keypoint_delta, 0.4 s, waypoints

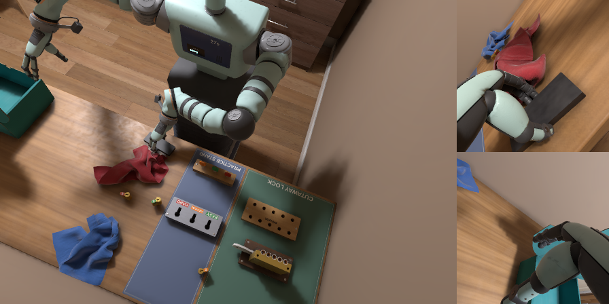R -439 672 584, 0 100 0, -63 0 -78, 81, tips 13 -10 103, 18 89 104, 3 90 105. L -146 961 512, 0 100 0, 50 0 87, 38, tips 13 -14 104, 20 -64 105, 5 -64 105. Base. Camera 975, 11 89 45, 99 -12 0

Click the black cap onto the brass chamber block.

R500500501499501499500499499 L500487500493499487508499513t504461485i498521495m499521493 B500500500
